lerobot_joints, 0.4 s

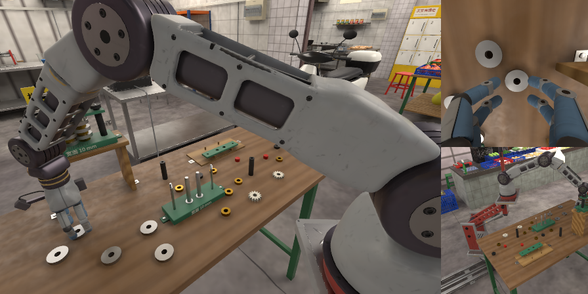R joints 15 61 70 -1 49 34, 930 -185 37, -1 -1 -100, 66 -75 0, 45, tips 18 -31 147, 18 31 147, -18 31 147, -18 -31 147. Torso joints 460. Base. Camera 501 223 516, 5 -87 -49, -100 -5 -2
{"j1.pos": 15.2, "j2.pos": 61.3, "j3.pos": 70.3, "j4.pos": -0.7, "j5.pos": 48.9, "j6.pos": 33.8, "grip.pos": 36, "thumb_x.pos": 18.4, "thumb_y.pos": -30.7, "thumb_z.pos": 146.8, "index_x.pos": 18.4, "index_y.pos": 30.7, "index_z.pos": 146.7, "middle_x.pos": -18.4, "middle_y.pos": 30.7, "middle_z.pos": 146.7, "ring_x.pos": -18.4, "ring_y.pos": -30.7, "ring_z.pos": 146.7, "t1.pos": 459.8, "forward.pos": 0.0, "left.pos": 0.0, "turn_left.pos": 0.0}

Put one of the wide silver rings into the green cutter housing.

{"j1.pos": 14.8, "j2.pos": 64.4, "j3.pos": 66.9, "j4.pos": -0.7, "j5.pos": 49.0, "j6.pos": 34.3, "grip.pos": 36, "thumb_x.pos": 18.4, "thumb_y.pos": -30.5, "thumb_z.pos": 147.1, "index_x.pos": 18.4, "index_y.pos": 30.7, "index_z.pos": 147.1, "middle_x.pos": -18.4, "middle_y.pos": 30.7, "middle_z.pos": 147.1, "ring_x.pos": -18.4, "ring_y.pos": -30.7, "ring_z.pos": 147.1, "t1.pos": 459.9, "forward.pos": 0.0, "left.pos": 0.0, "turn_left.pos": 0.0}
